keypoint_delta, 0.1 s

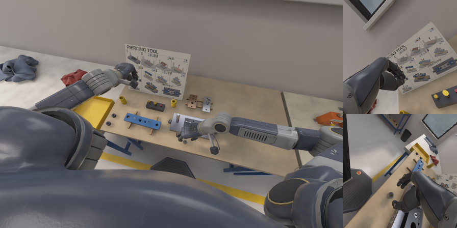R 85 618 171, 0 100 0, -100 0 7, 44, tips 15 17 125, 24 76 125, 6 77 125, -10 41 67, -21 39 60. L -191 439 437, 7 94 34, -18 34 -92, 0, tips 15 -41 124, 24 -50 125, 6 -50 125, -10 -41 61, -22 -40 55. Base. Head 14 62. Camera 692, 0 88 47, 100 0 0

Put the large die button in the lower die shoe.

R501503500503501499494501500t500500500i500500500m500500500l500500500 L500500500t501496499i499503499m499502498r500500500l500500500 B500500500 E500499
